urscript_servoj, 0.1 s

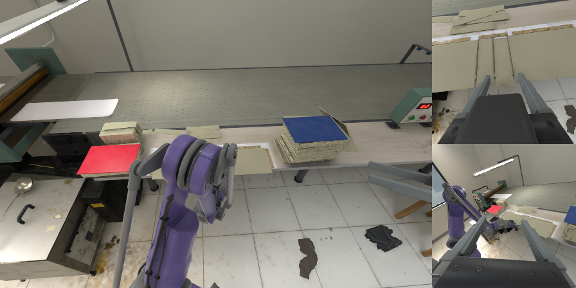R joints 14 7 91 76 107 104, 420 -55 465, -9 97 -23, 91 -1 -41, 80. L joints 16 29 164 -26 44 40, 421 394 33, 53 50 -69, 68 -73 0, 63. Torso joints 304. Camera 18 53 803, 51 45 -73, 66 -75 0
servoj([0.2399, 0.1252, 1.5864, 1.3193, 1.8637, 1.8093]) # right
rq_move(0) # right
servoj([0.2844, 0.4983, 2.8554, -0.4565, 0.7668, 0.6972]) # left
rq_move(55) # left
set_torso([0.304])

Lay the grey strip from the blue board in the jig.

servoj([0.2402, 0.1243, 1.5868, 1.3192, 1.8639, 1.8091]) # right
servoj([0.2836, 0.3159, 2.6780, -0.4110, 0.8195, 0.6703]) # left
